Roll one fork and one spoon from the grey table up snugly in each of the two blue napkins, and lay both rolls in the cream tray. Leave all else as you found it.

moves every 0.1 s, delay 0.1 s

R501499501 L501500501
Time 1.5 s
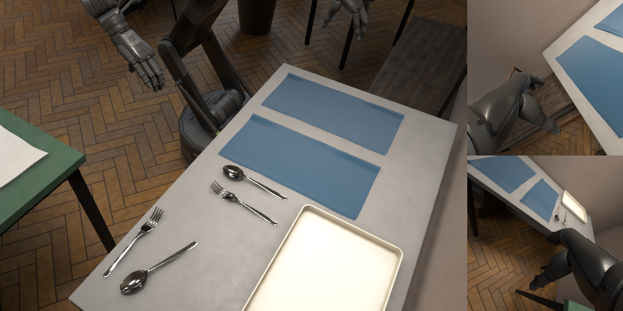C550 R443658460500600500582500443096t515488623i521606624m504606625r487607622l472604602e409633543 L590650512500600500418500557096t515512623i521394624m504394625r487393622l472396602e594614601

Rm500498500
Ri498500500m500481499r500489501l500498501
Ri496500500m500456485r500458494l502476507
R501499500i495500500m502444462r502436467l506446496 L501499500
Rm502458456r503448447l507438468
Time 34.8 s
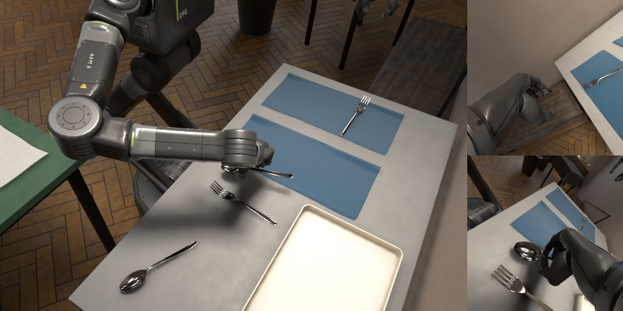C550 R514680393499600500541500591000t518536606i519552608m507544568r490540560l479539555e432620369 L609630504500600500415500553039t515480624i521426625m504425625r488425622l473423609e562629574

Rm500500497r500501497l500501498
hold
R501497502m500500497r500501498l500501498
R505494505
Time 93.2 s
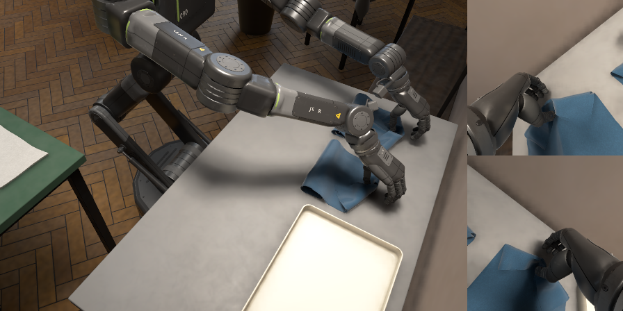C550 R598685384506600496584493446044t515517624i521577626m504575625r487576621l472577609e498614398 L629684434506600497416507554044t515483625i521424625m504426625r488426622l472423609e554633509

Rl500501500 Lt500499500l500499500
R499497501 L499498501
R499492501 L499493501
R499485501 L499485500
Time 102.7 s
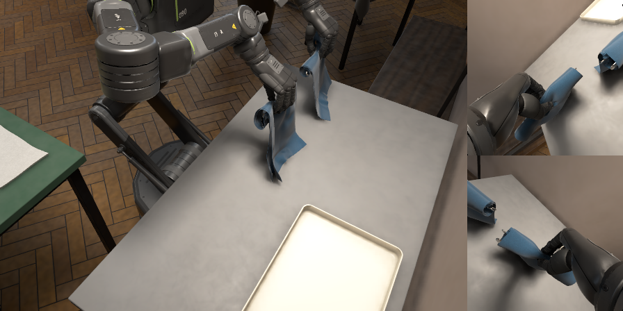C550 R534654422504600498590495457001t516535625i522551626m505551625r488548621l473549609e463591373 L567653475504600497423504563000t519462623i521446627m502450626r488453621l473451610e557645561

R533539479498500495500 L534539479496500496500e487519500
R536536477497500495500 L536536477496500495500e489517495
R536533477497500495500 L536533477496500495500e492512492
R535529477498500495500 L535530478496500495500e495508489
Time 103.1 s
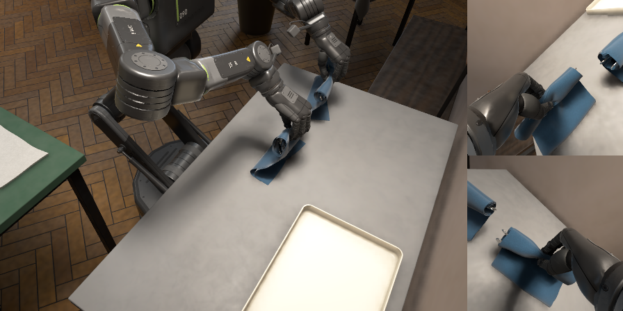C550 R548670414510599494590488458001t516535625i522551626m505551625r488548621l473549609e469600374 L581669466509599493423511563000t519462623i521446627m502451626r488454621l473451610e553651559

R533525478498500495500 L533526479496500496500i498524490
R531521480498500495500 L531521480497500497500
R528515482498500496500 L528515481497500497500m503511495
R526511483499500497500e513508507 L527511483498500497500t501467484
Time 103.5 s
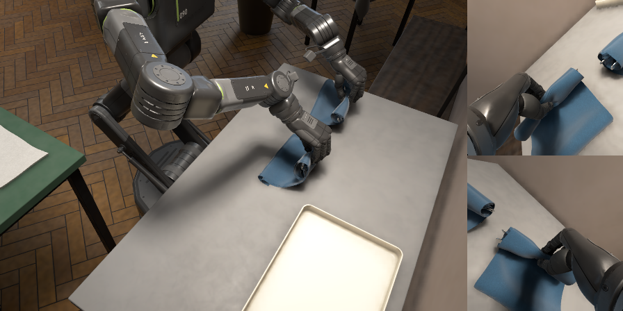C550 R560680406515599492589483458001t516535625i522551626m505551625r488548621l473549609e472605376 L593679459513599490424516563000t519463624i521447626m502451625r488454621l473451610e552653555

R525509485499500498500e514505508 L525509484498500497500
R521507487499500498500e512505507 L521507486
R517506490 L516507489m501511494
R511505492 L511505493
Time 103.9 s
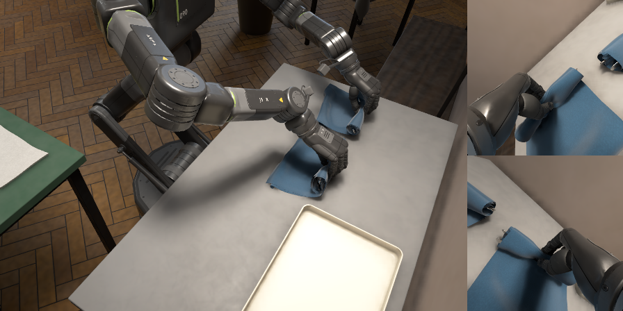C550 R572685399518598491589480458001t516535625i522551626m505551625r488548621l473549609e478609379 L604685451516598488424520562000t520463624i521447626m504451626r488454621l473451610e553653547

R507503495 L508502496
R504502497 L504501497
L501501499
hold
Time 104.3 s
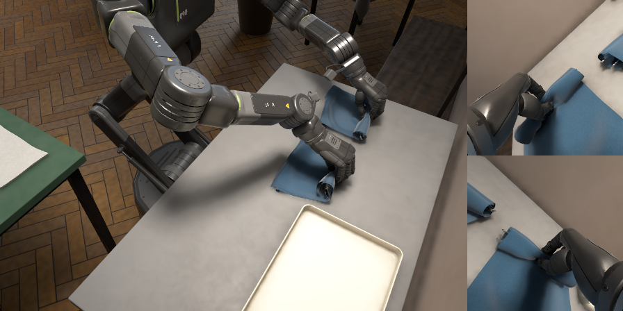C550 R575686397519598491589479458001t516535625i522551626m505551625r488548621l473549609e479610380 L607686449516598487424520562000t520463624i521447626m506452626r488455620l473451610e553652545

L500500501
hold
hold
hold
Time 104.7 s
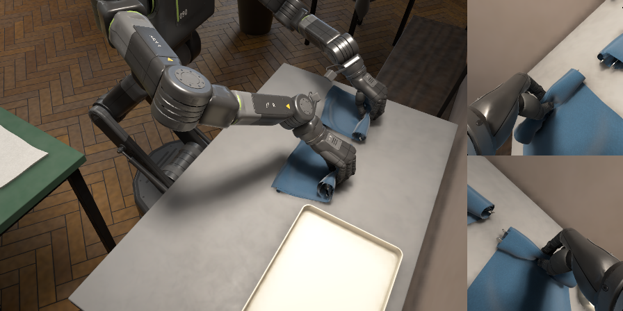C550 R575686397519598491588479458001t516535625i522551626m505551625r488548621l473549609e479610380 L607686449516598487424521562000t520463624i520447626m506452626r488455620l473451610e553652545

hold
hold
hold
hold
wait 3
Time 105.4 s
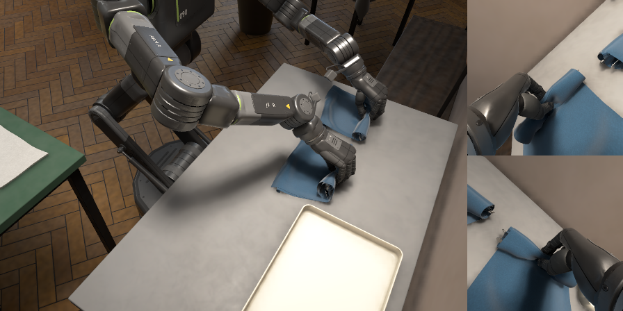C550 R575686397519598491588479458001t516535625i522551626m505551625r488548621l473549609e479610380 L607686449516598487424521562000t520463624i520447626m506451626r488455620l473451610e553653545

hold
hold
hold
hold
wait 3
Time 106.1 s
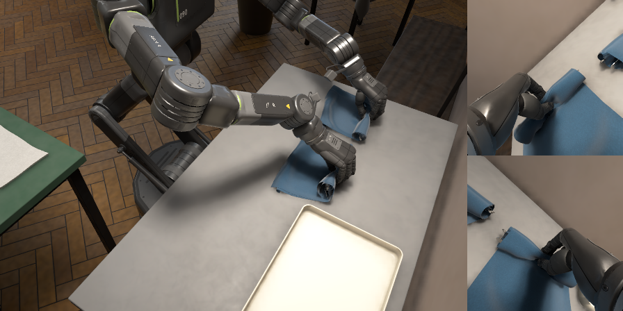C550 R575686397519598491588479458001t516535625i522551626m505551625r488548621l473549609e479610380 L607686449516598487424521562000t520463624i520447626m506451626r488455620l473451610e553653545

hold
hold
hold
hold
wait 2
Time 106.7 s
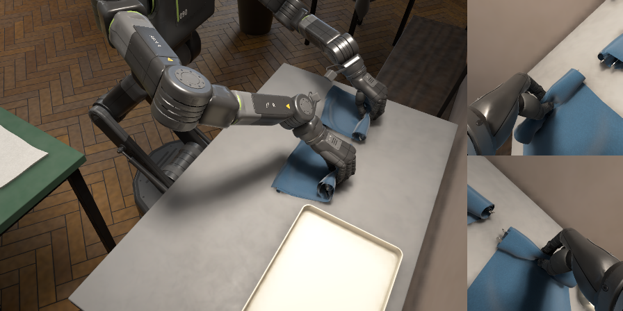C550 R575686397519598491588479458001t516535625i522551626m505551625r488548621l473549609e479610380 L607686449516598487424521562000t520463624i520447626m506451626r488455620l473451610e553653545

hold
hold
hold
hold
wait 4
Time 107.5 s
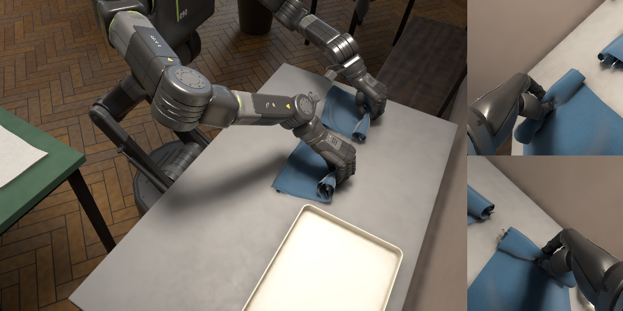C550 R575686397519598491588479458001t516535625i522551626m505551625r488548621l473549609e479610380 L607686449516598487424521562000t520463624i520447626m506451626r488455620l473451610e553653545

hold
hold
hold
hold
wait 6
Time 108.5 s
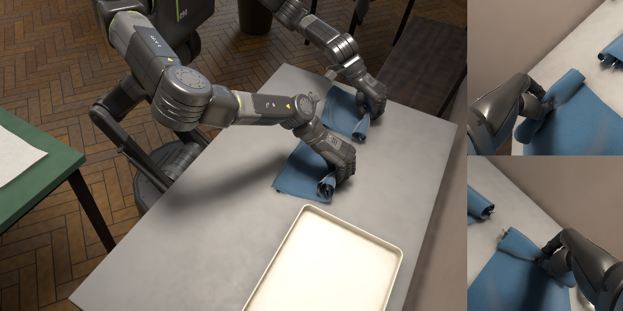C550 R575686397519598491588479458001t516535625i522551626m505551625r488548621l473549609e479610380 L607686449516598487424521562000t520463624i520447626m506451626r488455620l473451610e553653545

hold
hold
hold
hold
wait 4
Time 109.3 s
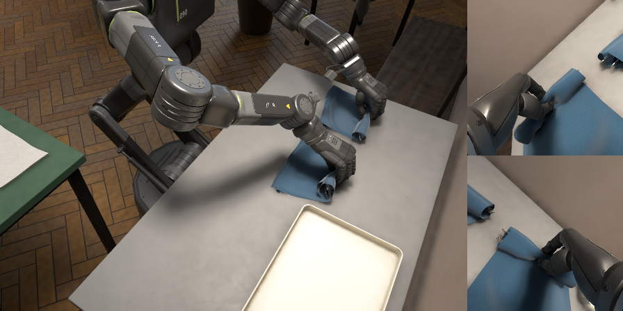C550 R575686397519598491588479458001t516535625i522551626m505551625r488548621l473549609e479610380 L607686449516598487424521562000t520463624i520447626m506451626r488455620l473451610e553653545

hold
hold
hold
Rt503533485i497481491m499493496r501498499l499501500 Lt500469486i499521491m499509495r500499500l499499500
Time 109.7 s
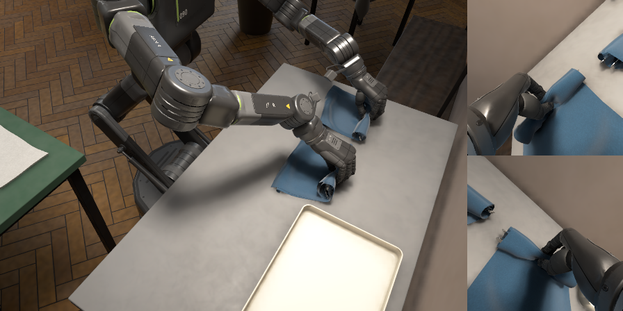C550 R575686397519598491588479458001t516535625i522551626m505551625r488548621l473549609e479610380 L607686449516598487424521562000t520463624i520447626m506452626r488455620l473451610e553653545

Rt501518493i499496498m499503499r500508501l499506501 Lt497484494i500507497m499498498r499492501l498492501
Rt499496499i499514501m499514500r499523502l498519501 Lt496505500i501488500m498479502r499482502l498480501
Rt499483500i499521499m500519500r500524500l500524500 Lt495518501i501481500m499478500r500478501l499477500
Rt499479501i499520499m500516500r500518500l501518499 Lt496522501i500479498m499482499r500478501l501484499
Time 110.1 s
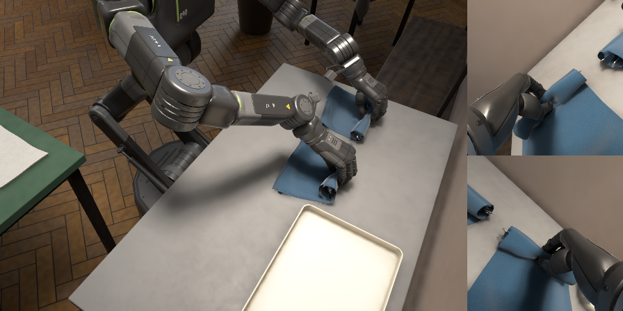C550 R575687397518598491588479458015t515533624i521562627m504563625r487566623l471565611e479610380 L607686449516598487424520562015t517467624i521439626m504436627r487439622l471434611e553653545

Rm500512501r500508499l501508499 Lm500490498r500487500l502490499
Rt500490500i500505499l501505499 Lt499506499i500495499l501494499
Rm500502500 Lt500501500
R499500501t500494500i500499500 Ll500498500
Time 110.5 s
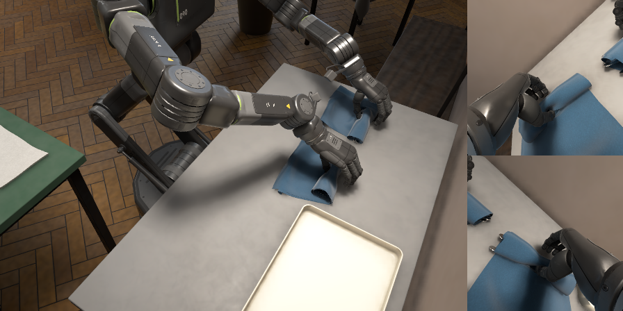C550 R575686397519598491588479458040t515519624i521575625m504574625r487574622l472576609e479610380 L607686449516598487424521562041t515482624i521425625m504426625r487426622l472424609e553653545

Lt500499500
R499498501 L499497501499499500500t500499500
R498494502500502500500t501497501 L498493501499497500500t500499500
R497485502500505500500 L497484502500495500500
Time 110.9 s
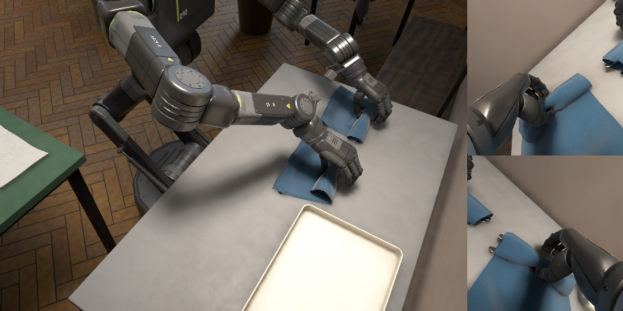C550 R575686397518598491588480458043t515516624i521574625m504574625r487574622l473577609e479610380 L607685450516598487423521561040t515481624i521426625m504426625r487426622l472423609e553653545

R496472503500509500500t500502500 L495473502501492501500
R492465507501509502500t500504500e502478500 L492465506502491503500
R485467516504506507500t500504500 L484467515504494506500
R477474524506503509500 L478473525506498508500e508488511
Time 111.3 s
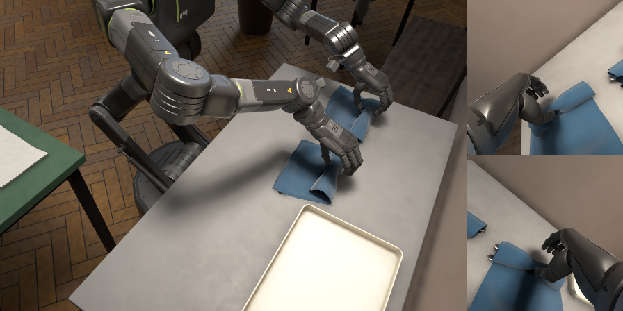C550 R571674400514599491584484448041t515518624i521574625m504574625r487574622l473577609e479602380 L604674452513599491417516553040t515480624i521426625m504426625r487426622l472423610e555650544

R472485532506501509500 L472486532506500509500e505494521
R472494533504500508500 L472494533505500507500
R475499529503500506500 L474500530504500506500
R480499523503500505500 L480500524503500505500
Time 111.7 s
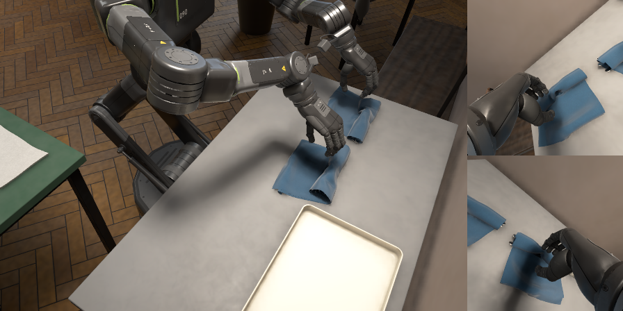C550 R561671411504600497584495447040t515519624i521574625m504574625r487574622l473577609e479599379 L594670463505600497416506553040t515480624i521426625m504426625r487426622l472423610e556649550

R486499516 L486500516503500504500
R491499510 L491500510
hold
R498500501500500501500 L498499501
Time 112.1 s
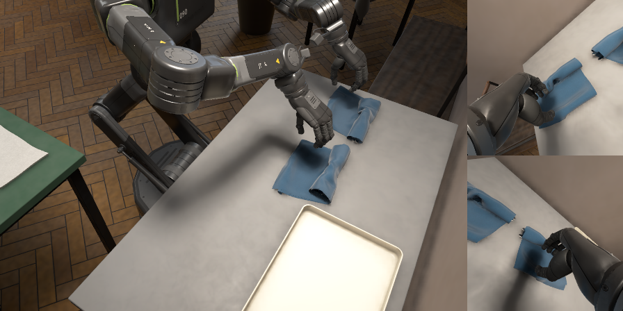C550 R556671417501600499584499446040t515519624i521574625m504574625r487574622l473577609e479599379 L588670470500600500415500553040t515480624i521426625m504426625r487426622l472423610e555650556

hold
hold
R503499506500497500500e503497502 L500499502500502500500
R508499513500495500500e508497505 L501500505500503500500
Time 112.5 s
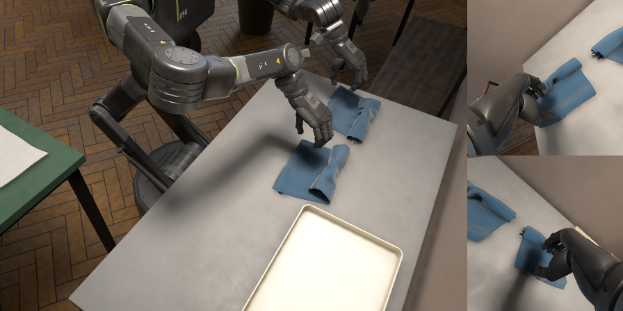C550 R557671417500600499585500447040t515519624i521574625m504574625r487574622l473577609e479598380 L588670470500600500416500554040t515480624i521426625m504426625r487426622l472423610e555649556

R515500524500491500500e517499511 L503501509500506500500
R521502534500487500500e523504516 L505502513500508500500
R526502541500484500500e527503520 L507502515500511500500
R529501545500482499500e529503524 L507501517500512500500
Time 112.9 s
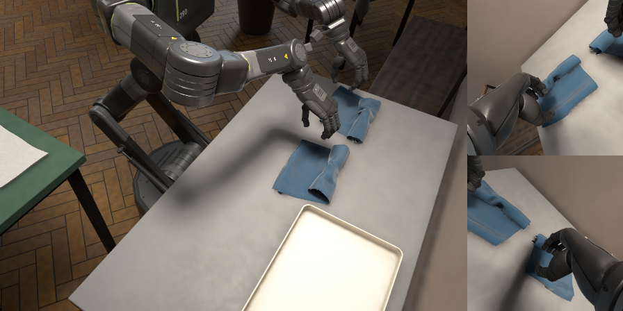C550 R565672429500600499592500462040t515519624i521574625m504574625r487574622l473577609e488599386 L591671474500600500422500563040t515480624i521426625m504426625r487426622l472423610e555648562

R530502547500481499500e529504526 L506503518500512500500
R529503545500482499500e527505527 L506503517499511500500
R526510542501484500500e525510528 L505510515499511500500
R522517536501486500500e522515527 L505517512500510500500
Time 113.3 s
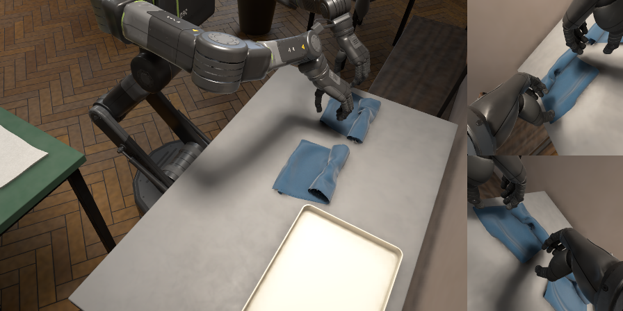C550 R577674448500600499599500486040t515519624i521574625m504574625r487574622l473577609e499601397 L593674481500600500433500575040t515480624i521426625m504426625r487426622l472423610e554646571

R514525522500491499500e514518519 L503525508500506500500
R504529508500496499500 L500529503
R499525500 L498524499
R498517498 L498516498
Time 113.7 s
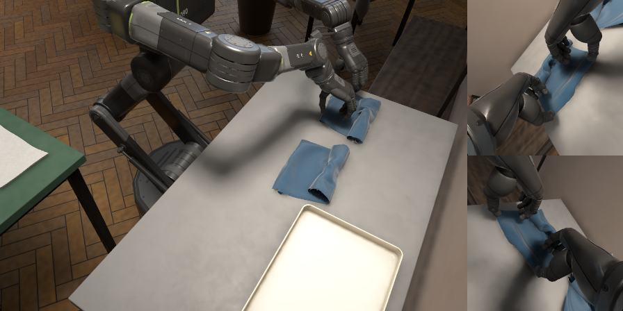C550 R580684454500600499600500495040t515519624i521574625m504574625r487574622l473577609e503606402 L594683483500600500438500578040t515480624i521426625m504426625r487426622l472423610e551648574

R498510499 L499509499
R499506500 L499506501
R499503500 L499503501
hold
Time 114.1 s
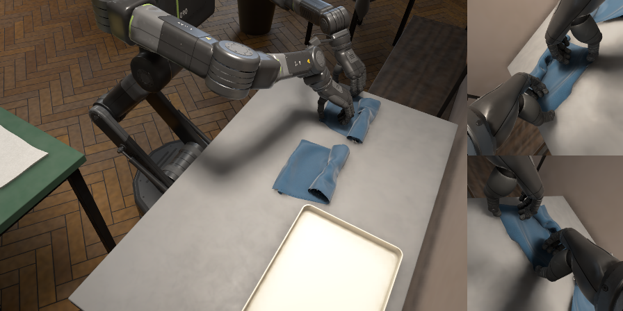C550 R580688454500600500600500495040t515519624i521574625m504574625r487574622l473577609e503610403 L594688483500600500437500578040t515480624i521426625m504426625r487426622l472423610e550649574

L499499499
hold
Rt500501500
hold
Li500500501
L499499499m500500501
L498499498
hold
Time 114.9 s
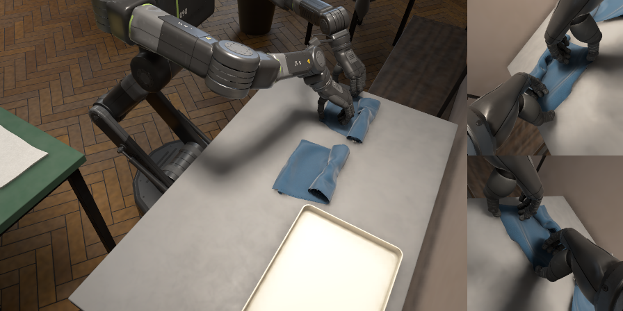C550 R580688454500600500600500495040t515519624i521574625m504574625r487574622l473577609e503610403 L594688483500600500437500578039t515481624i521426626m504426626r487426622l472423610e550650574

hold
L499499500
Rt501501500i501501500 Lm500500499
hold
Li500499499
hold
Rt500504500i500497500m500497500r500496500l500496500 Lt500497500i500505499m500503500r500504500l500502500
Rt500505500i499495500m500496500r500494500l500495500 L499500499t500495500i500504500m500504500r500506500l500504500
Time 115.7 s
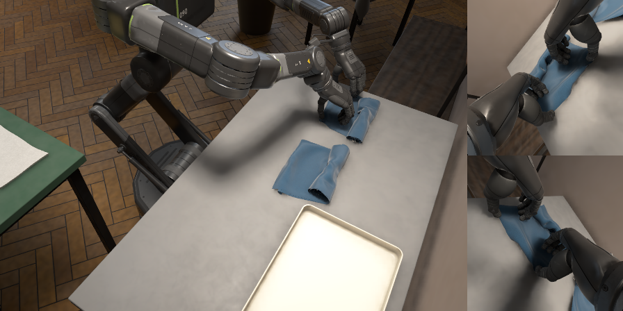C550 R580688454500600500600500495040t515519624i522574625m504574625r487574622l473577609e503610403 L594688482500600500437500578039t515480624i521426625m504426625r487426622l472423610e550650574

R498502499m500496500l500495500 L499501499
Rt500505500i500495500m500496500r500494500l500495500 Lt500496500i500504500m500504500r500506500l500504500
Rt500505500i500495500m500496500r500494500l500495500 Lt500496500m500504500r500506500l500505500
Ri500495500m500496500r500494500l500495500 Lt500495500i500504500r500506500l500505500
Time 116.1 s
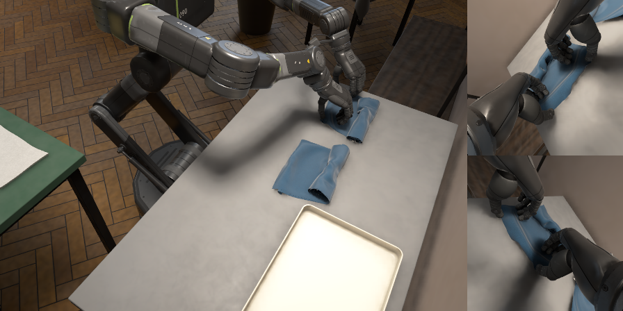C550 R580688454500600500600500495030t515523624i521568626m504568625r487566622l472569609e503610403 L594688482500600500437500578030t515476625i521432625m504432625r487434622l472429610e550650574

Rt500505500i500495500m500496500r500494500l500495500 Lt500495500i500504501m500504501r500506499l501506500
Rt500505500i500494500m500496500r500494500l500495500 Lt500494500m500504501r500506499l501506500
Rt501506500i500494500m500496501r500494500l500495500 Lt500494500i500505500m500504500r500506500l500506500
Rt501506500i500493500m500496501r500494500l500495500 Lt500495500i500507500m500506500l500506500
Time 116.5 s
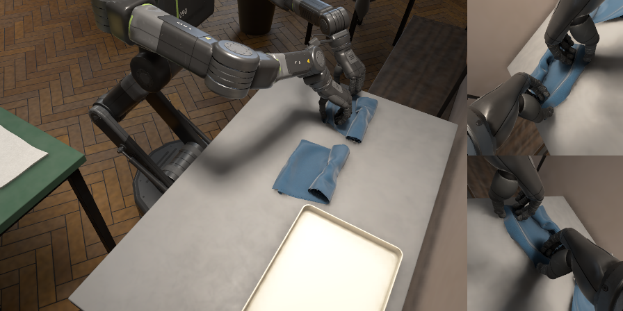C550 R580688454500600500600500495022t514527625i521564626m504564625r487559622l472564609e503610403 L594688482500600499437501578021t515471625i521435626m504436626r487441621l473435610e550650573

Rt500506500i500493500m500495500r500494500l500495500 Lt500495500i500507500m500506500r500505500l500506500
Rt500506499i500492499m500494499r500494500l500495500 Lt500494500i500507500m500505500r500506500l500506500
Rt500506500i500492499m500494500r501494500l500495500 Li500508499m500506499r500506500l500506500
Rt500506500i500492499m500495500r501494499l500495500 Lt500494500i500508499m500506500r500505500l500506500
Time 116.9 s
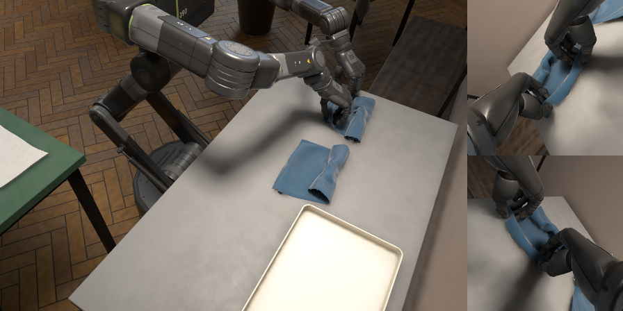C550 R580688454501600500600499495010t515533624i521557626m504558625r487552622l472558609e503610403 L594687482500600499437501578009t515465625i521441626m504442626r487447622l472443610e550650573

Ri500493499m500495500l500495500 Lt500494500i500508499m500505500r500505500l500506500
Rt500507500i500493499m500494500l500495500 Lt500494500i500507499m500505500l500506499
Rt501508499i499493498m500494500l501495500 Lt500493499i500507498m500506499
Rt501503499m500494499 Lt500492499i500507498m500506500
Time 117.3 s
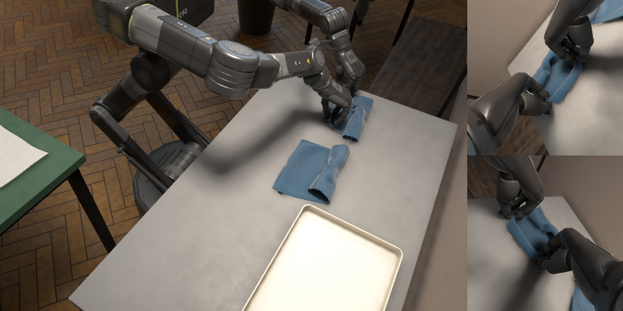C550 R580687454501600500600499495001t514536626i522552626m504552626r488547621l472551609e503610403 L594687482500600499437501578000t515462626i522447626m504448626r487453622l472451609e550650573

R499502498t501513496i499492497m500496498 L499501501t500495498i499504499m500501499
R500499497t503526490i498486494m501493496l500499500 L500498501t501481493i498511496m500504497
R502493496t505538483i497480491m501491494 L502493500t503468486i497518493m501508495
R506484493t505539481i497479490m501489494 L506484496t504461481i497522490m501511495
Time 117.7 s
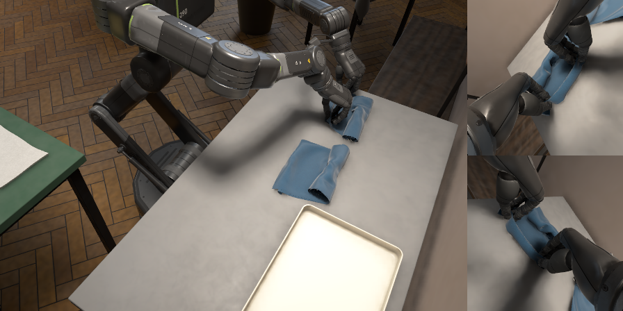C550 R581687454500600500600500495000t514537625i521552626m504551626r488547621l473549609e503610403 L595687482500600500437500578000t515460625i522447626m504448625r487453622l472451609e550649573

R511477491m501489494 L510477493
R517476487e504485503 L517475489t503463481
R524480485500500499500e505488506 L523479486m500511494
R528487482500500497500 L527485484499500499500
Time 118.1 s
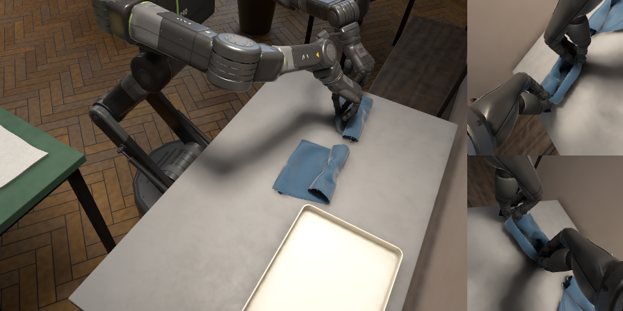C550 R587679450500600500600500494000t515539625i523552626m503551626r488547621l472549609e503606403 L600679479500600500437500578000t516459625i523447626m505449626r487453622l472451609e553647570

R529494481500500496500 L529491483498500498500
R526501482500500495500 L527499484497500497500
R523505485499500495500 L523504486496500496500
R517507489 L517507490m503509495
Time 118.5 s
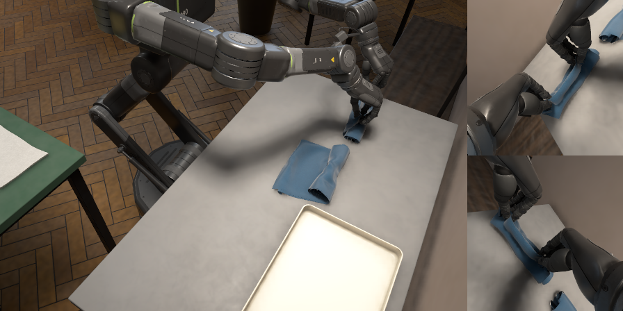C550 R600678442506600499600494494000t515539625i523552626m503551626r488547621l472549609e506608407 L613677471503600496438505578000t516459625i523447626m502450625r487453622l472451609e558645559

R512506492 L512506493
R507504495 L507505496
R503503496 L503503497
R501501498 L501501499
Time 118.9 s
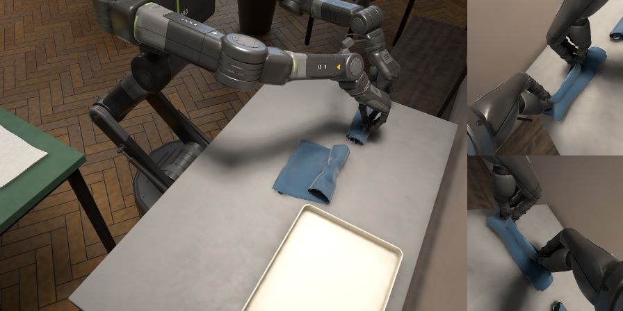C550 R604680440507600499600493494000t515539625i523552626m503551626r488547621l472549609e507610410 L617680469504600495438506578000t517459625i523447627m505450626r487453622l472451609e558645556

hold
hold
hold
hold
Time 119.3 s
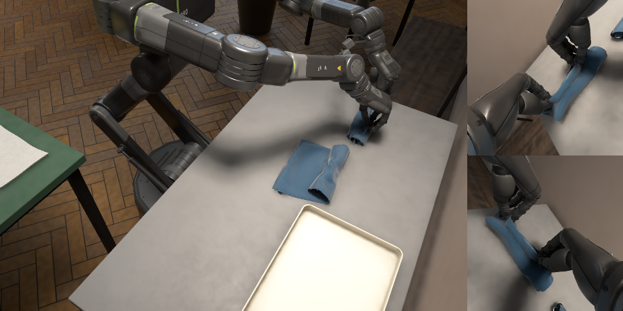C550 R604681440507600499600493494000t515539625i523552626m503551626r488547621l472549609e507610410 L617680469504600495438507578000t517459625i523447627m506450626r487453622l472451609e558645556

hold
R500498499t504534483i496480491m502491495r499501501l500501500 L500499499t503466483i496521491m499508495r500499500l500499501
R501498498t502517492i498493497m501501498r499509501l499506501 L501498498t501483492i497507496m499498498r499490501l498492502
R502498497t500493499i499512500m501514500r499521501l498522501 L502498498t499509499i499489500m499486500r499480501l498482502
R502499497t499480500i499519500m501518500r499523500l500522501 L503498498t500521500i499482500m500483500r500477501l500475500
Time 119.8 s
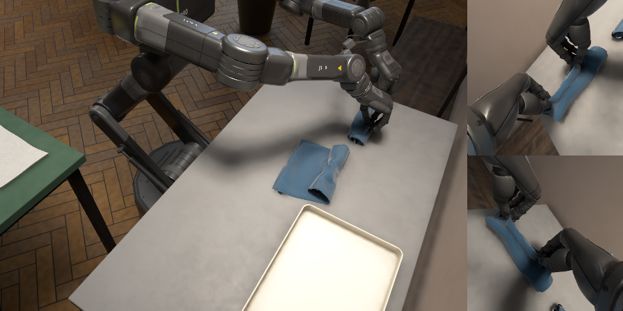C550 R605680439507600499600493494000t516541624i522555627m503556626r487556622l471556610e508611410 L618680469504600495438507578000t515458624i521444627m504445625r487444623l470444611e558645555

R502498498t499476500i498521498m501516499r501517500 L502498498t500526500i499482499m500479500r501486499l502481499
R502498499t499483500m500513499r501509499l501507499 L502497497t499518500i499486499m500487500r501492499l502491499
R502498499t500494500i499505499m500506500r501504499l501506499 L502497498t499507500i500495499r501495499l501496499
R501498499 L502498498t500501500m500499500l501498499
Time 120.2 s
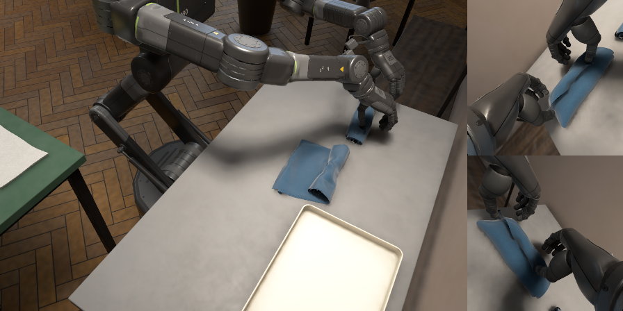C550 R606680439507600499600493494041t515518624i520575625m504574625r488573621l472573610e508611411 L619679468504600495438506578041t515482624i521425626m504426625r488428622l472425610e559644553

R501498498t500501500 L502498498t500499500
R501497497t500501500 L501496498r500499500
R501490498e501493502 L500490498
R498482499 L498484498
